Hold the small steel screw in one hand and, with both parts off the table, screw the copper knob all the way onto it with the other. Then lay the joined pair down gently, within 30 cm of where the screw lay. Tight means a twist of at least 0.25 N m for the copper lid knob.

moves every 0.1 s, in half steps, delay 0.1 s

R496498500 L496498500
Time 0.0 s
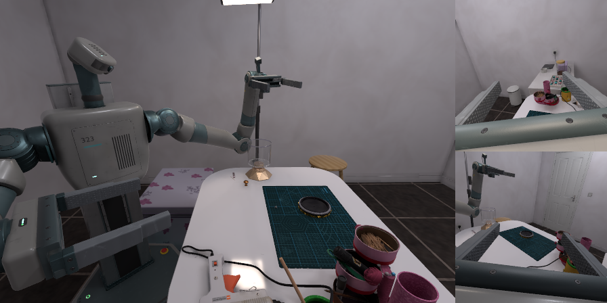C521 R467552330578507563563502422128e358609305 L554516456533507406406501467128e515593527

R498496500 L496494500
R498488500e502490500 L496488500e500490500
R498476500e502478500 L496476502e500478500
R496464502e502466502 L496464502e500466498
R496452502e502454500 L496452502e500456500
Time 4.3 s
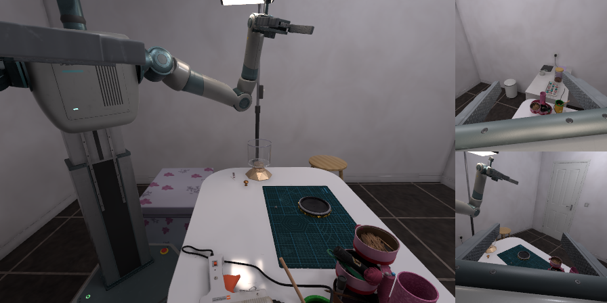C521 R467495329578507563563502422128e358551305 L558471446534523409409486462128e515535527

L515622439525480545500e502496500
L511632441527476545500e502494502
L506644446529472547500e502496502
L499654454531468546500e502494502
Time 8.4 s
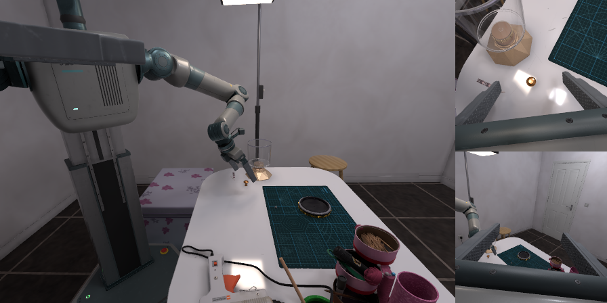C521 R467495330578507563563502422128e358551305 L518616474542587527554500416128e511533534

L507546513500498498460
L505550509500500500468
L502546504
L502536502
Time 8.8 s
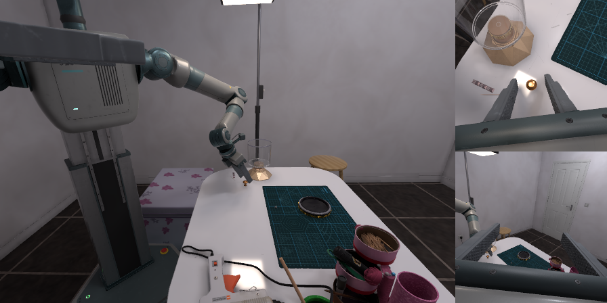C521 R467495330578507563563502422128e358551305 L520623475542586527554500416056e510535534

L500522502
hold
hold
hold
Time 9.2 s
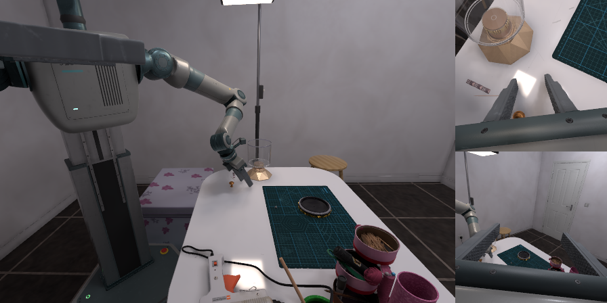C521 R467495329578507563563502422128e358551305 L520627476542586527554500416056e509537534

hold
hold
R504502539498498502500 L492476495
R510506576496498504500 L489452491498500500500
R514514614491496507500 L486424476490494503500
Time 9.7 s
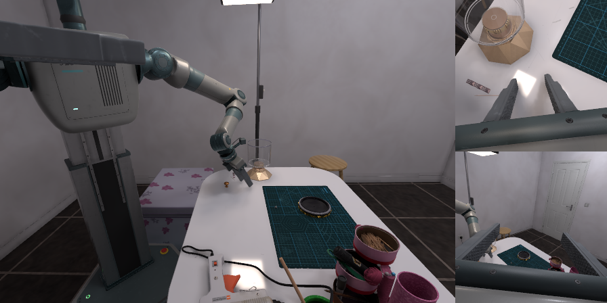C521 R467495330578507563563502422128e358551305 L520627475542587527554500416056e509537534

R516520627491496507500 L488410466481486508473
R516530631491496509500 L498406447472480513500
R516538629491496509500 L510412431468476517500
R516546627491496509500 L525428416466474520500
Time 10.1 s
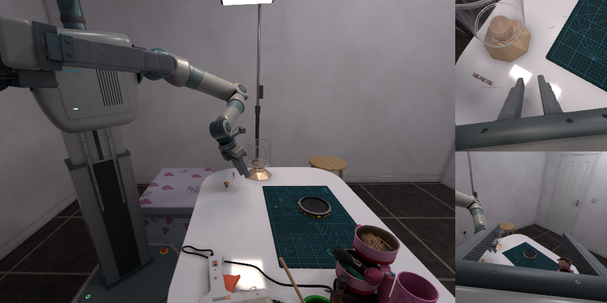C521 R470498350576514564564501423128e362552306 L518614470538590522559495420029e512530535

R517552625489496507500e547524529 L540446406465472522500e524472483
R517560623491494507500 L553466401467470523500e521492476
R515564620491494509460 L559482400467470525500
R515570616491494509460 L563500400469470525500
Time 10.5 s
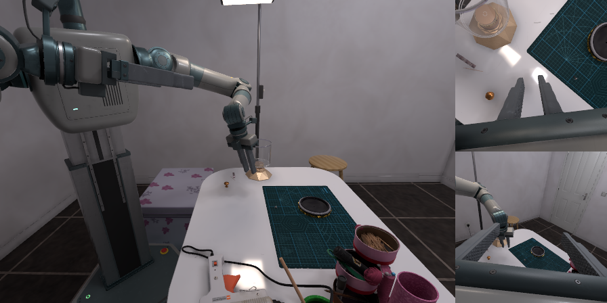C521 R473507371574521564566500425128e369556311 L524604456524597509572488432029e516524533

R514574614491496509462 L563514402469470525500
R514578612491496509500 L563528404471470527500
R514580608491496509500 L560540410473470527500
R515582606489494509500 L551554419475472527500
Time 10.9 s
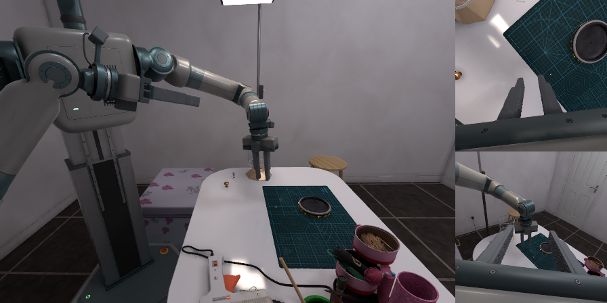C521 R476520391571528565568500427073e377561318 L535606439508599494585490448029e517530527

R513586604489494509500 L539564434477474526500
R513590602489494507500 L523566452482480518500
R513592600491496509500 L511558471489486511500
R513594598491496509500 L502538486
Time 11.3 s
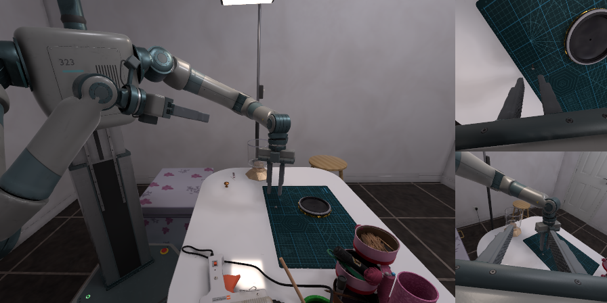C521 R479534408567535565570499429073e383568328 L544616427494598481593498463029e517541519

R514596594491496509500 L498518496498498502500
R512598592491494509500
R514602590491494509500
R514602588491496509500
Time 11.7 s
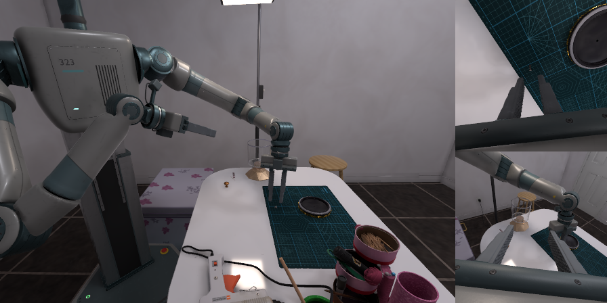C521 R482551425563542565572499431073e387575340 L544621425492597479594500465029e515544517

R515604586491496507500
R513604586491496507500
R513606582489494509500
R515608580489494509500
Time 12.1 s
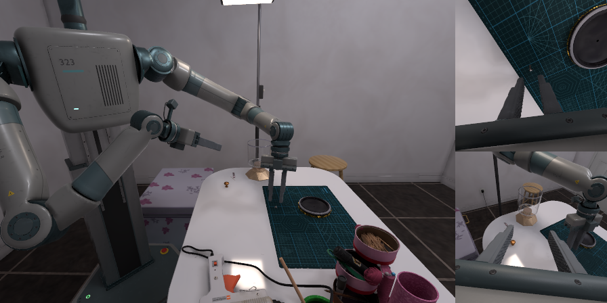C521 R485568439559548565574499433073e388581352 L544621425492597479594500465029e515544517

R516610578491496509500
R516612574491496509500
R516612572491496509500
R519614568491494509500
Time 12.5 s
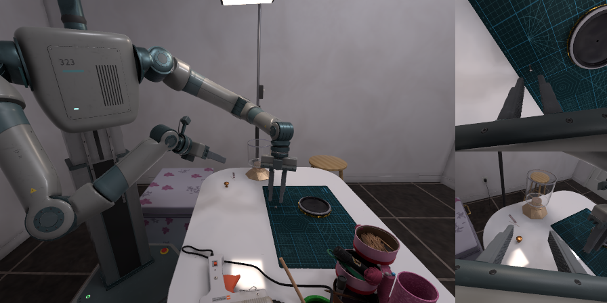C521 R488587453555555563576499435073e390585363 L544621425492597479594500465029e515544517

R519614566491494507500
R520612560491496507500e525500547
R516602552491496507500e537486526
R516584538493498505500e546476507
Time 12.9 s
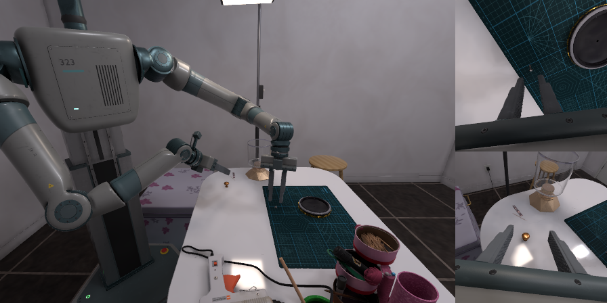C521 R492607464550560562578500438073e392586372 L544621425492597479594500465029e515544517

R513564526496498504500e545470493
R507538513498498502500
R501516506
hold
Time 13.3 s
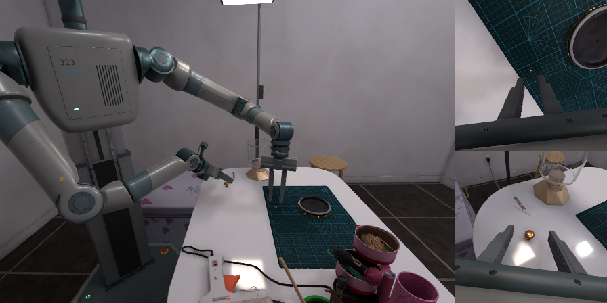C521 R495619470547564561579500439073e399582373 L544621425492597479594500465029e515544517

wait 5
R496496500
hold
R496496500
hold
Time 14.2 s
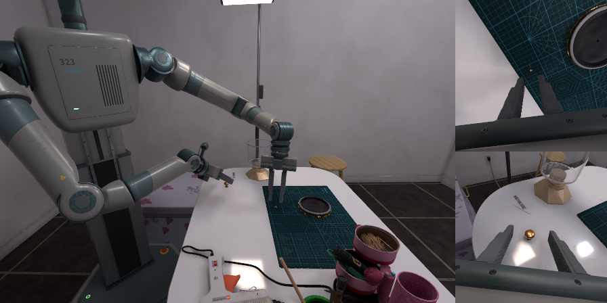C521 R494620470547564561579500439073e399582372 L544621425492597479594500465029e515544517

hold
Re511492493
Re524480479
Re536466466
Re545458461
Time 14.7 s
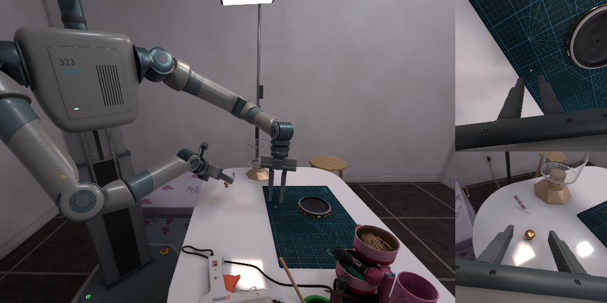C521 R494619470547564561579500439073e400581371 L544621425492597479594500465029e515544517

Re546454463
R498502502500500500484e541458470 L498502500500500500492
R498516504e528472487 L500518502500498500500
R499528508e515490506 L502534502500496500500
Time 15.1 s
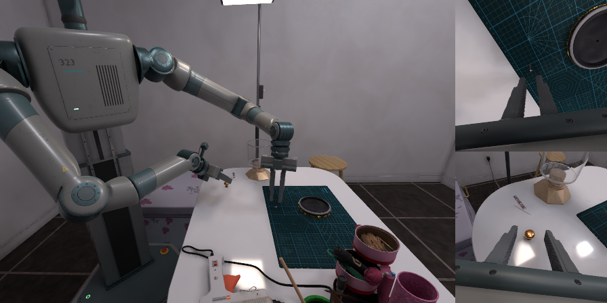C521 R494620470547564561579500439057e407574365 L544621425492597479594500465021e515544517

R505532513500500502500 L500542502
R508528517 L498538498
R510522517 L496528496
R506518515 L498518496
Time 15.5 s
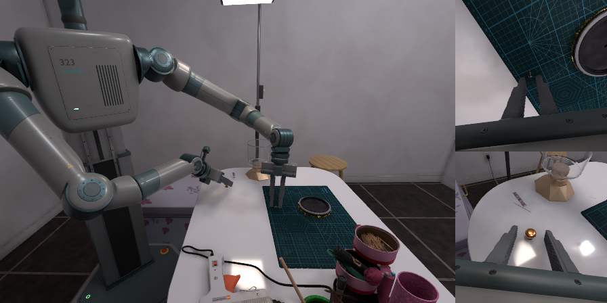C521 R496625472547564561579500439057e409573366 L544628425492597479594500467021e514547516

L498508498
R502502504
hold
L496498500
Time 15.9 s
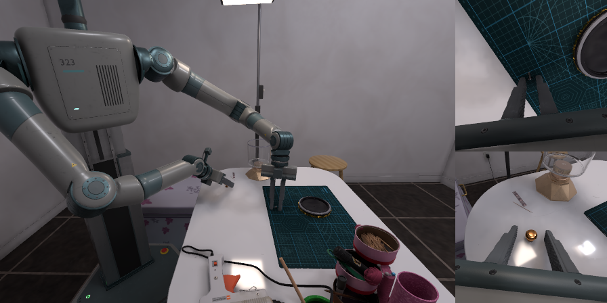C521 R497627474546564561579500439057e410573369 L545630425493597479594500467021e514548515

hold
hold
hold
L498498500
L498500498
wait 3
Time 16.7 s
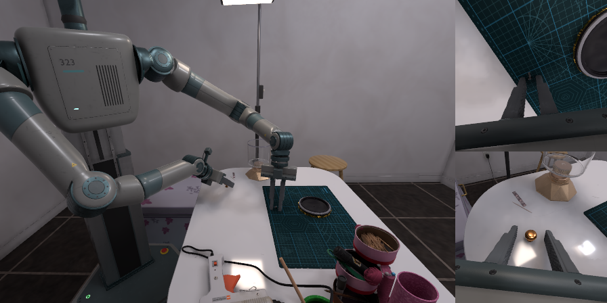C521 R497627474546564561579500439057e410573369 L544630425493597479594500467021e514549515

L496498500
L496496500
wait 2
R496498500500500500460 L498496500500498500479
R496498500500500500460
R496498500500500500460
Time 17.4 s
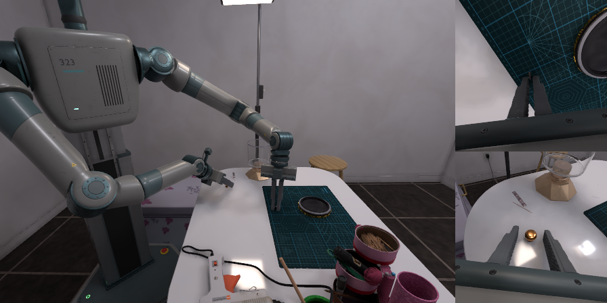C521 R497627474546564561579500439036e410573369 L544630425493597479594500467008e514549515

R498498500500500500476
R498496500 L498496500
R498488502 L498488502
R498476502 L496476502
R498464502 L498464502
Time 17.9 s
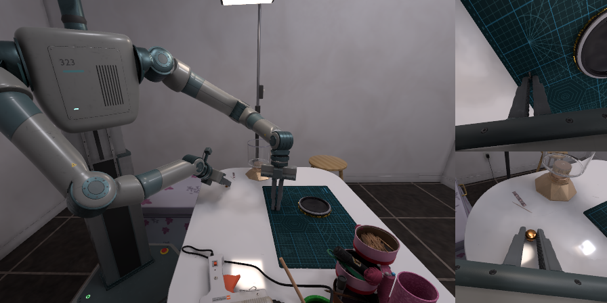C521 R497626474546565561579501439023e410573369 L544629425493597479595500468008e514549515

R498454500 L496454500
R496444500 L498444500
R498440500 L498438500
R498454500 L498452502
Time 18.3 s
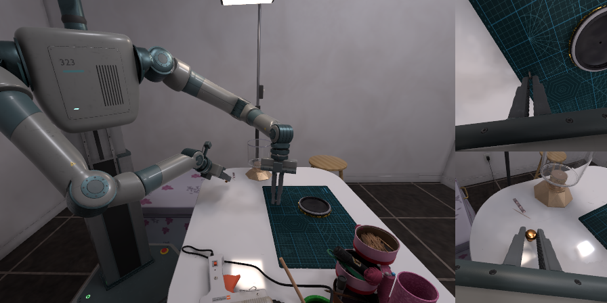C521 R497619474546565561579501439023e411572368 L544622425493597479595500468008e515546516

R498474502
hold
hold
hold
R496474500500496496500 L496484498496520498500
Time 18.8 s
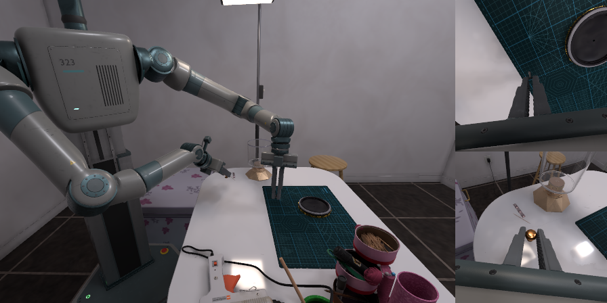C521 R497614474546565561579501439023e412571367 L544617425493597479595500468008e516543517

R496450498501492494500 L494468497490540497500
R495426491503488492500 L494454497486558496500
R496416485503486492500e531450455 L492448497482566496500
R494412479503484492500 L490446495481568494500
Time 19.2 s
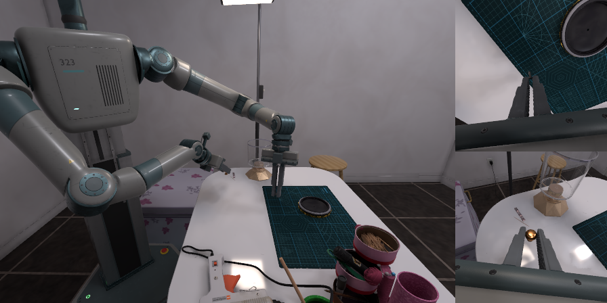C521 R497608474546563562581499442023e414568364 L544614425490597476587497451008e517541518

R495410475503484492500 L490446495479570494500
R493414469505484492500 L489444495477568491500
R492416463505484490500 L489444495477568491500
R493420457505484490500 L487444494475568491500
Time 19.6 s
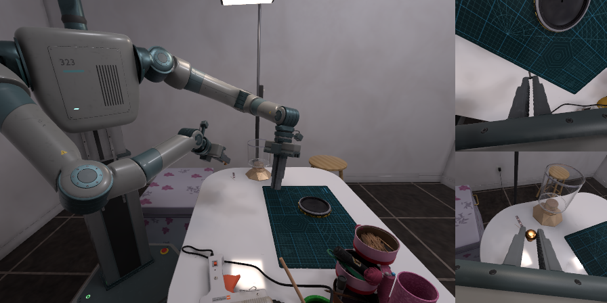C521 R496594470543560568586496449023e418559355 L543605424483594471561487422008e518536520

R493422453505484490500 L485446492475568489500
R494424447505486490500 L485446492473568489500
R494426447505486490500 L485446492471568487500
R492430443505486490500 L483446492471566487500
